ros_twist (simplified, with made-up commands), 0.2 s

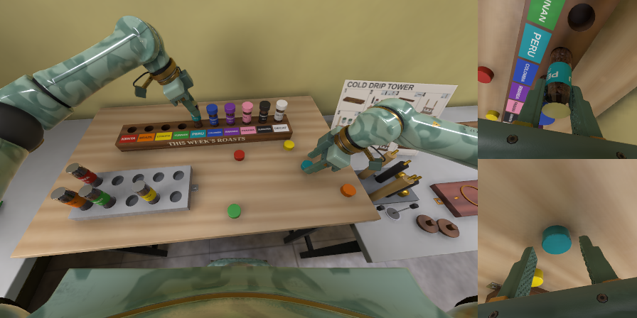R 431 -226 31, 14 31 -94, -91 41 0, 53. L 589 142 111, 10 -33 -94, 96 27 1, 29. Base. Head 0 56. Camera 162 0 452, 56 0 -83, 0 -100 0

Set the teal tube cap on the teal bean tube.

right_twist: {linear: {x: 0.001, y: 0.001, z: -0.042}, angular: {x: 0.00, y: 0.00, z: 0.00}}
right_gripper: {position: 0.053}
left_twist: {linear: {x: 0.003, y: -0.001, z: -0.053}, angular: {x: 0.00, y: 0.00, z: 0.00}}
left_gripper: {position: 0.021}
cmd_vel: {linear: {x: 0.000, y: 0.000}, angular: {z: 0.00}}
head: {pan: 0.00, tilt: 0.00}
